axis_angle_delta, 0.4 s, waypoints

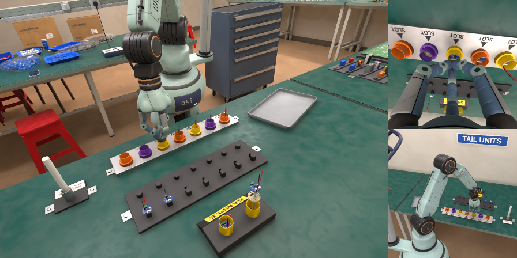R 342 -274 63, 10 -5 -99, 46 89 0, 1, tips 0 -9 146, 6 4 147, -8 4 147. Base. Camera 853 -441 439, -72 40 -57, 54 84 -9

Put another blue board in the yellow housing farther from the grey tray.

position: 0.1 0.1 -0.3; gripper: 0.0; thumb: 0.0 0.1 -0.1; index: -0.1 -0.1 -0.1; middle: 0.2 0.0 -0.1
base: 0.0 0.0 0.0
